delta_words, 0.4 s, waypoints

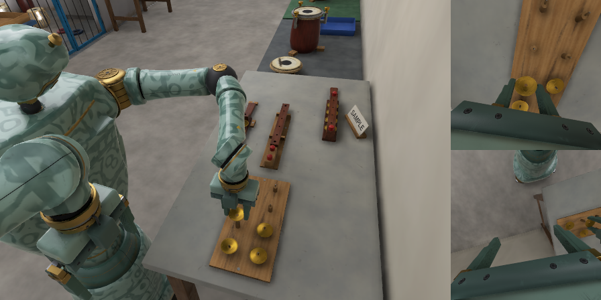R -224 441 234, 0 100 0, 38 0 93, 110. L -15 644 456, 1 100 0, 95 0 -32, 43. Base. Camera 713, -5 68 74, 100 7 0

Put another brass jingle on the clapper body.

R away 1 L up 20 away 93 tipaway 0 close 10 B500500500
